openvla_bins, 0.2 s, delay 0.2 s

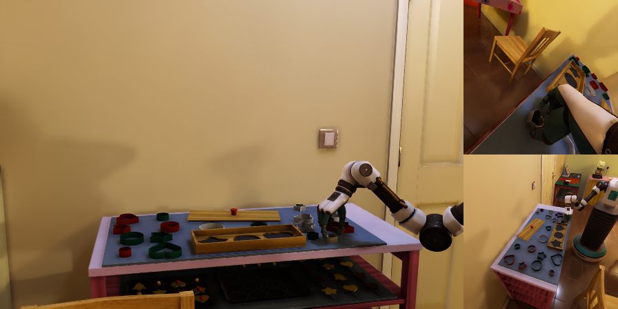R 336 263 1477, 0 99 16, -88 7 -46, 29, tips 15 16 124, 15 77 125, 6 43 75, -10 40 66, -22 39 60. Base. Camera 532, 0 -99 -16

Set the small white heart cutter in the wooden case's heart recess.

128 132 128 128 128 128 76 128 128 128 128 128 128 128 128 128 128 128 128 128 128 128 128 128 128
